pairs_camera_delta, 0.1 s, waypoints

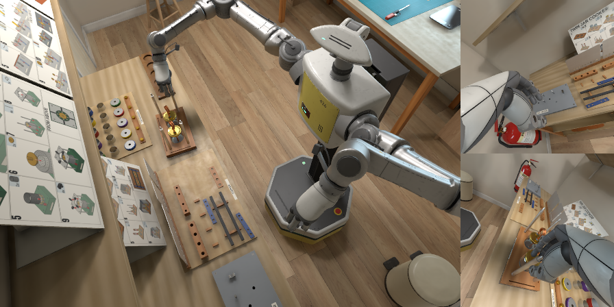R -286 -301 1414, 7 51 86, 10 85 -52, 18, tips 16 33 134, 26 68 135, 6 68 135, -11 44 71. L 197 175 820, 8 51 85, 76 -58 28, 35, tips 14 -25 134, 26 -77 136, 7 -77 135, -11 -43 71. Base. Camera 2061, -8 -51 -85

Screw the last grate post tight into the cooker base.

R: position x=+1 y=+1 z=-1 rotation rx=-2.7 ry=-15.0 rz=-27.4 grip=+1 thumb thumb_x=+0 thumb_y=+0 thumb_z=+0 index index_x=-1 index_y=+1 index_z=+0 middle middle_x=+0 middle_y=-1 middle_z=+0 ring ring_x=+0 ring_y=+0 ring_z=+0 | L: position x=+0 y=+1 z=+0 rotation rx=+0.1 ry=+0.0 rz=+0.0 grip=-1 thumb thumb_x=-1 thumb_y=+0 thumb_z=+0 index index_x=+0 index_y=+1 index_z=+0 ring ring_x=+0 ring_y=+0 ring_z=+0 | base forward=+0 left=+0 turn_left=+0.0
